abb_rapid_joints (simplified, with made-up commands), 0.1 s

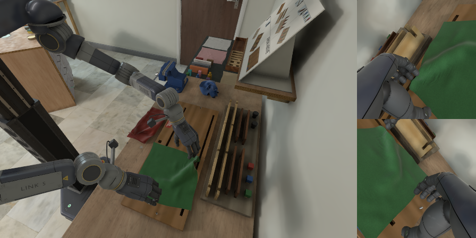R joints 32 85 -112 81 60 -39 48, 589 -107 92, 0 -1 -100, 94 35 -1, 64, tips 15 7 124, 21 86 125, 4 86 125, -13 86 122, -28 89 109. L joints 21 55 -56 59 45 -58 -3, 661 112 82, 0 0 -100, -89 45 0, 62, tips 15 -8 124, 21 -86 125, 4 -86 125, -13 -86 122, -28 -88 109. Torso joints 691. Base. Camera 776 -279 720, -23 64 -74, 94 35 1
T_ROB_R: MoveAbsJ [32.3,85.5,-111.8,81.5,59.5,-38.7,47.7], v10, fine, tool0;
T_ROB_R: g_MoveTo 63.9;
T_ROB_R: Set_thumb [14.7,7.1,124.1];
T_ROB_R: Set_index [21.2,86.3,125.3];
T_ROB_R: Set_middle [3.6,85.8,125.2];
T_ROB_R: Set_ring [-12.9,86.4,121.7];
T_ROB_R: Set_little [-27.7,88.5,109.5];
T_ROB_L: MoveAbsJ [21.3,54.9,-56.4,58.7,44.7,-57.7,-2.6], v10, fine, tool0;
T_ROB_L: g_MoveTo 62.4;
T_ROB_L: Set_thumb [14.7,-8.3,124.4];
T_ROB_L: Set_index [21.0,-85.6,125.4];
T_ROB_L: Set_middle [3.8,-85.6,125.1];
T_ROB_L: Set_ring [-12.8,-85.8,121.9];
T_ROB_L: Set_little [-27.6,-88.3,109.5];
Set_torso [690.8];
Set_base [0.0,0.0,0.0];

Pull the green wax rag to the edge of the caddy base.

T_ROB_R: MoveAbsJ [26.3,82.5,-111.3,72.8,60.2,-37.7,47.1], v400, fine, tool0;
T_ROB_R: Set_thumb [14.7,6.9,124.1];
T_ROB_R: Set_index [20.5,85.8,125.3];
T_ROB_R: Set_middle [3.7,85.9,125.2];
T_ROB_R: Set_ring [-12.8,86.6,121.7];
T_ROB_R: Set_little [-27.8,89.6,109.4];
T_ROB_L: MoveAbsJ [23.4,51.2,-58.0,64.3,38.3,-58.7,5.5], v300, fine, tool0;
T_ROB_L: g_MoveTo 63.5;
T_ROB_L: Set_thumb [14.8,-8.2,124.4];
T_ROB_L: Set_index [21.0,-85.4,125.4];
T_ROB_L: Set_middle [3.8,-85.1,125.2];
T_ROB_L: Set_ring [-12.8,-86.2,121.9];
T_ROB_L: Set_little [-27.4,-87.7,109.5];
Set_torso [694.1];
Set_base [-0.1,0.0,0.0];
